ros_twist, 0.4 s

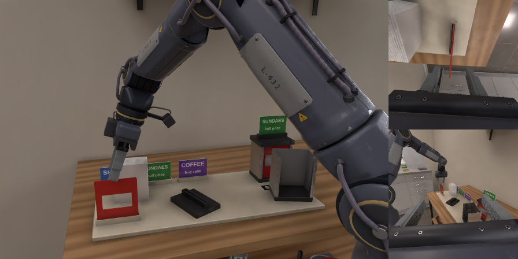R 348 -68 348, 23 97 -7, 97 -22 10, 110. L 376 626 151, -8 32 -94, -97 -24 0, 50. Base. Camera -277 451 442, 96 -1 -28, -1 -100 1

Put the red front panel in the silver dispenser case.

right_twist: {linear: {x: 0.000, y: 0.001, z: 0.000}, angular: {x: 0.00, y: 0.00, z: 0.00}}
right_gripper: {position: 0.110}
left_twist: {linear: {x: 0.007, y: 0.003, z: -0.079}, angular: {x: 0.01, y: -0.01, z: 0.00}}
left_gripper: {position: 0.030}
cmd_vel: {linear: {x: 0.000, y: 0.000}, angular: {z: 0.000}}
